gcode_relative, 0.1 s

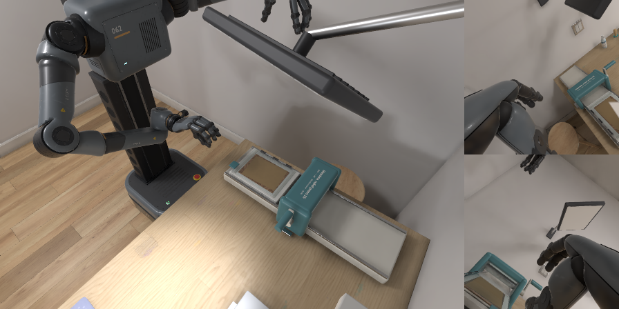R 487 -48 158, 86 7 -50, 50 6 86, 55, tips 17 11 123, 27 82 125, 6 83 125, -16 83 121. L 569 197 484, 0 0 -100, -100 0 0, 96, tips 17 13 122, 29 -106 123, 6 -107 125, -18 -107 121. Camera 958 -489 790, -44 51 -74, 77 63 -2

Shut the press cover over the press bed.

T1 G91 G1 X0.1 Y-0.2 Z0.5 A0.0 B0.0 C0.0 S54.6
